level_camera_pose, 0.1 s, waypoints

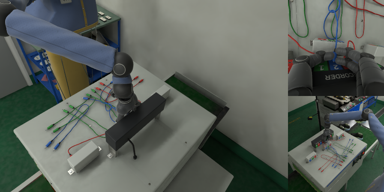R -1 784 573, 12 96 24, 59 -26 77, 2, tips 0 -16 159, 15 8 162, -15 9 160. Base. Camera 887, 7 74 67, 100 -9 0
R500696393512596524559474577002t500500500i500500500m500500500 B500500500

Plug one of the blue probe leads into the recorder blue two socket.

R501697393511596524559474577000t500520487i500481488m500485491 B501500501
